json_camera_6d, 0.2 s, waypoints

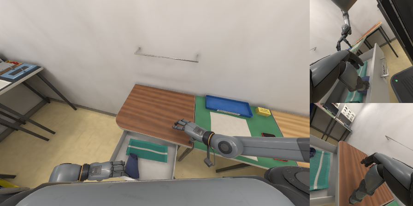R 153 170 569, -21 39 90, -66 -74 16, 96, tips 17 -13 122, 29 106 124, 6 107 125, -18 107 121. L -193 359 526, 38 51 77, -91 36 21, 50, tips 17 -14 123, 27 -81 125, 6 -81 125, -16 -81 121. Base. Head -2 52. Camera 1443, 0 -62 -78
{"right": {"position": [0.153, 0.170, 0.569], "rotation": [-0.725, 0.554, -0.410, -0.656, -0.737, 0.163], "gripper": 0.096, "thumb": [0.017, -0.013, 0.122], "index": [0.029, 0.106, 0.124], "middle": [0.006, 0.107, 0.125], "ring": [-0.018, 0.107, 0.121]}, "left": {"position": [-0.193, 0.359, 0.526], "rotation": [0.171, 0.782, -0.599, -0.910, 0.359, 0.209], "gripper": 0.050, "thumb": [0.017, -0.014, 0.123], "index": [0.027, -0.081, 0.125], "middle": [0.006, -0.081, 0.125], "ring": [-0.016, -0.081, 0.121]}, "base": [0.000, 0.000, 0.000], "head": [-0.028, 0.899]}

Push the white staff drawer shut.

{"right": {"position": [0.153, 0.170, 0.569], "rotation": [-0.725, 0.554, -0.410, -0.656, -0.737, 0.163], "gripper": 0.096, "thumb": [0.017, -0.013, 0.122], "index": [0.029, 0.105, 0.123], "middle": [0.006, 0.107, 0.125], "ring": [-0.018, 0.106, 0.121]}, "left": {"position": [-0.205, 0.371, 0.517], "rotation": [0.268, 0.764, -0.587, -0.837, 0.487, 0.252], "gripper": 0.043, "thumb": [0.017, -0.018, 0.123], "index": [0.027, -0.076, 0.125], "middle": [0.006, -0.076, 0.125], "ring": [-0.016, -0.076, 0.121]}, "base": [0.000, 0.000, 0.000], "head": [-0.028, 0.899]}
